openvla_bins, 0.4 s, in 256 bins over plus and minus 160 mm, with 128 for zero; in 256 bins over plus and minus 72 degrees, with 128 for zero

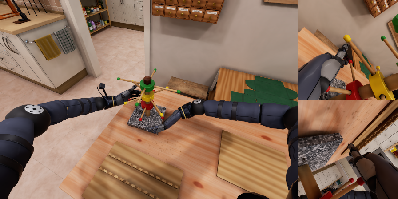R 15 85 640, -91 -26 31, -31 94 -15, 0, tips 56 104 75, 21 106 124, 4 107 126, -13 107 121, -32 103 103. L -43 -7 699, 96 22 -16, -26 58 -77, 0, tips 56 -104 75, 21 -105 125, 4 -106 126, -12 -107 122, -32 -102 104. Base. Head -10 47. Camera 640, 0 -68 -73

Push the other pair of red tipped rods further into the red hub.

121 123 136 128 128 128 0 128 128 128 128 128 128 128 128 128 128 128 128 128 128 128 128 128 128 128 128 128 0 128 128 128 128 128 128 128 128 128 128 128 128 128 128 128 128 128 128 128 128
